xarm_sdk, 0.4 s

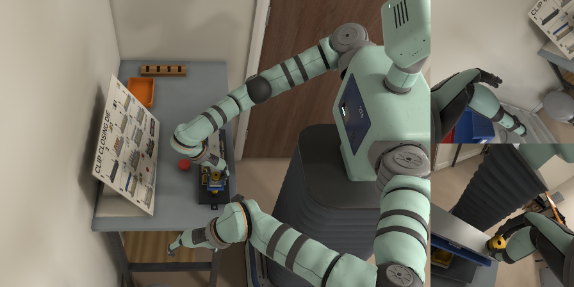R 426 -5 143, 0 0 -100, -97 25 0, 21, tips 12 21 104, 20 55 105, 6 55 105. L 498 322 323, 0 0 -100, -100 0 0, 81, tips 13 10 103, 18 -89 104, 3 -90 105. Base. Camera 504 681 1195, -6 -61 -79, -100 3 5
right.set_servo_cartesian([425.9, -5.3, 142.6, 179.9, -0.3, -104.6])
right.set_gripper_position(224)
right.move_thumb(12.4, 21.3, 104.4)
right.move_index(20.3, 55.1, 105.3)
right.move_middle(5.6, 55.2, 105.0)
left.set_servo_cartesian([498.1, 321.9, 323.1, 179.9, 0.0, -89.9])
left.set_gripper_position(850)
left.move_thumb(12.7, 10.3, 103.3)
left.move_index(17.8, -89.0, 104.3)
left.move_middle(3.4, -89.5, 105.2)
base.move(0.0, 0.0, 0.0)

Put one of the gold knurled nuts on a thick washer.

right.set_servo_cartesian([425.0, -5.3, 139.9, 179.9, -0.3, -109.8])
right.set_gripper_position(64)
right.move_thumb(16.0, 42.3, 98.3)
right.move_index(18.5, 44.4, 101.8)
right.move_middle(5.0, 46.3, 101.3)
left.set_servo_cartesian([498.2, 322.1, 323.0, 179.9, 0.0, -89.9])
base.move(0.0, 0.2, 0.0)
